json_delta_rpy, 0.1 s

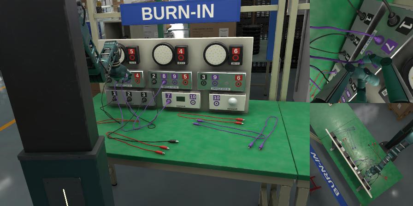R 645 -55 204, 69 -16 -71, 69 -15 71, 20, tips 0 30 106, 11 6 149, -11 6 149. Base. Camera -819 -360 676, 92 9 -39, 7 -100 -7

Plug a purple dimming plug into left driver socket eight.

{"arm": {"position": {"x": 1.5, "y": 0.0, "z": -1.6}, "rotation": {"roll": 0.0, "pitch": 0.3, "yaw": 0.0}, "grip": 0.12}}
